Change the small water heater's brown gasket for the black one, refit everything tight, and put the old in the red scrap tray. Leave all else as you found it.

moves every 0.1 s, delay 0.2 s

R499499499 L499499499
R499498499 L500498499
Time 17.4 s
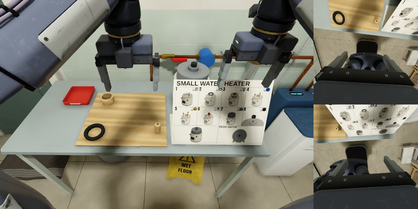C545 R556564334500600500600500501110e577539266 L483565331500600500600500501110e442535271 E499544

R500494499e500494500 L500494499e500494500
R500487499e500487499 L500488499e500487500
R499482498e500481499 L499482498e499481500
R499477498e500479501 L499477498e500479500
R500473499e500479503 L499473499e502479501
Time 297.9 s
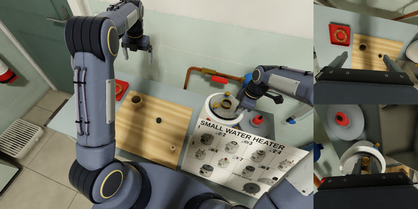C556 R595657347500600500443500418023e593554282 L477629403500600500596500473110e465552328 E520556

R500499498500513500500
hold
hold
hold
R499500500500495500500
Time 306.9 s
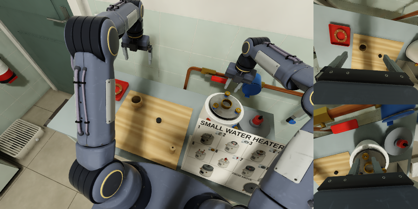C556 R589647372500600500588500452036e594569296 L477629403500600500596500473110e465552328 E520556

R500521499
R500515499
R499507499
hold
hold
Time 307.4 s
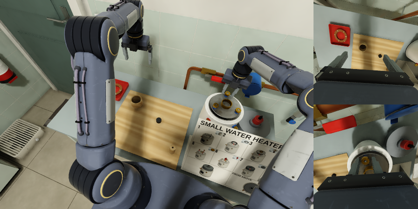C556 R589656372500600500587500452036e595573298 L477629403500600500596500473110e465552328 E520556

R500499499500500500475
hold
hold
hold
hold
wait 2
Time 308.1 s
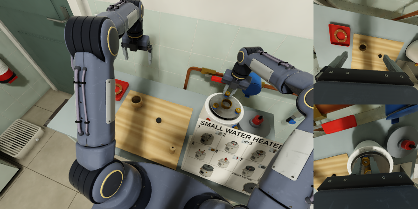C556 R588656372500600500587500452024e595573298 L477629403500600500596500473110e465552328 E520556

hold
R500499498500514500500
R500499498500527500500
R500499498500532500500e497500501
R500499498500534500500
R500499499500534500500
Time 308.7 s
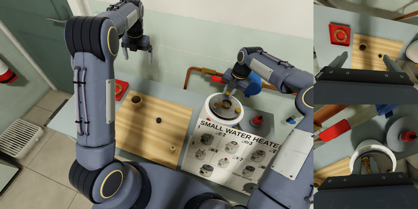C556 R589656372500600500573500431023e594572298 L477629403500600500596500473110e465552328 E520556

R500499499500531500500
R500499499500521500500
hold
hold
hold
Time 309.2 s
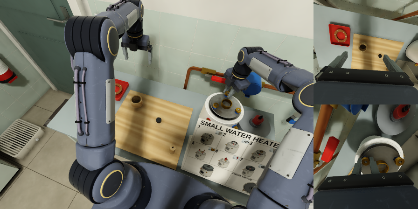C556 R589656372500600500533500406023e592571298 L477629403500600500596500473110e465552328 E520556

R500499499500517500500
R500499499500530500500
R500499499500523500500
R499499499500510500500
hold
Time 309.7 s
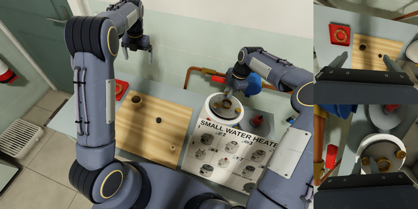C556 R589656372500600499508500400024e590570299 L477629404500600500596500473110e465552328 E520556

hold
R500499499501501500514
R500499499501501500512
hold
hold
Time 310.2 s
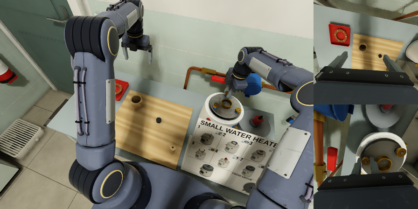C556 R589656372500600500505500400024e590569299 L477629403500600500596500473110e465552328 E520556

R500498499
R500491499
R501482498500500500524
R505475495500499500500
R513473492500497499500
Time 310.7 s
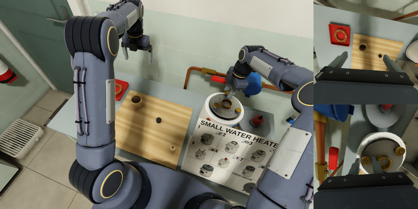C556 R589654372500600500504500400036e590569298 L477629403500600500596500473110e465552328 E520556

R525479486500496500500e513494487
R537485481500495500500e520495483
R543494477500495500500
R543500477500495500500
R542508478499494500500
